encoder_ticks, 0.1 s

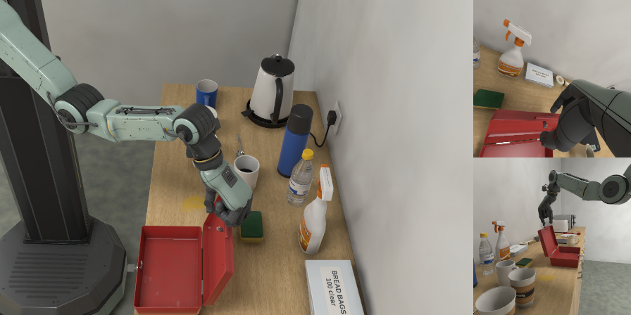R joints -59 52 64 -3 -87 -4, 468 650 254, 0 -17 -99, 48 86 -14, 28, tips 20 23 149, 20 88 150, 8 52 90, -14 48 79. Torso joints 790. Camera 1207 575 1186, -71 8 -70, 3 100 9
1378,2640,2775,2016,1058,1999,28,20,23,149,20,88,150,8,52,90,-14,48,79,790

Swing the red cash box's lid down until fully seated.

1372,2649,2713,2022,1106,1985,12,21,37,146,22,73,147,8,52,86,-14,48,76,790
